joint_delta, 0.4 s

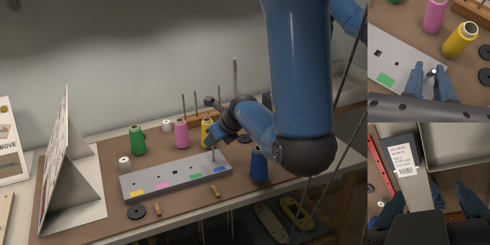R joints 4 26 88 0 -114 -4, 578 -251 271, 0 0 -100, 0 -100 0, 94. L joints -8 -25 106 -25 -48 -140, 405 237 111, 61 22 -76, 34 -94 0, 23. Torso joints 845. Base. Camera -410 529 694, 84 -21 -51, -30 -95 -10

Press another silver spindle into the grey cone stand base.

R500501498500501500500 L503509647550353416500 B500500500
